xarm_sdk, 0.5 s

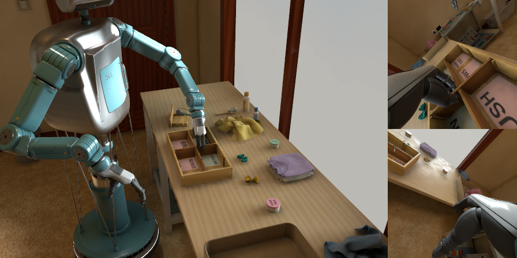R 326 -454 154, 0 0 -100, 100 0 0, 96, tips 15 -12 123, 21 106 124, 4 106 125. L 481 49 54, 3 -4 -100, -41 91 -5, 2, tips 15 -39 125, 23 -56 125, 6 -56 125. Base. Camera 757 -1301 915, -19 85 -48, 98 20 -3
right.set_servo_cartesian([326.2, -454.4, 154.0, -180.0, 0.1, 90.0])
right.set_gripper_position(850)
right.move_thumb(15.0, -12.0, 123.1)
right.move_index(21.2, 105.6, 124.3)
right.move_middle(4.0, 106.3, 125.3)
left.set_servo_cartesian([481.0, 49.2, 54.0, -177.3, 0.6, -155.4])
left.set_gripper_position(19)
left.move_thumb(14.8, -38.6, 124.8)
left.move_index(23.3, -55.8, 124.9)
left.move_middle(5.7, -55.7, 125.4)
base.move(0.0, 0.0, 0.0)

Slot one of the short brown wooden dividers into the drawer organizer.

right.set_servo_cartesian([326.2, -454.5, 154.0, -180.0, 0.1, 90.0])
left.set_servo_cartesian([479.8, 49.2, 52.6, -177.5, 0.7, -155.5])
left.set_gripper_position(183)
left.move_thumb(14.6, -29.9, 123.8)
left.move_index(23.5, -67.9, 125.1)
left.move_middle(5.7, -63.3, 124.4)
base.move(-0.2, 0.1, 0.0)
